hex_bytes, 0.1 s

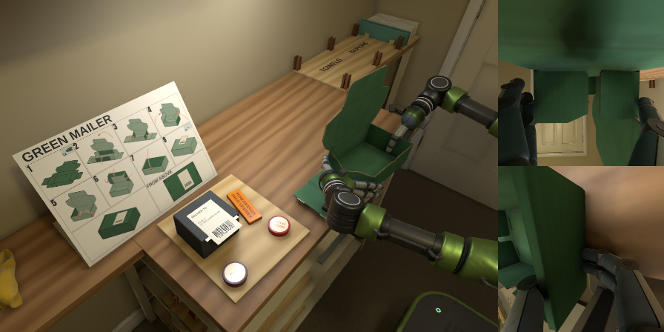R 469 700 839, -45 83 -32, 57 54 62, 9, tips 0 -16 144, 12 10 144, -12 9 143. L 301 667 685, 59 40 70, -73 -10 67, 126, tips 0 91 136, 12 -86 141, -12 -80 145. Base. Camera 720, 1 68 73, 100 -1 0

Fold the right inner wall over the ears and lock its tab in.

800802806800800800FFF800800800800800800800800800800800800800800800000800800800800800800800800800800800800
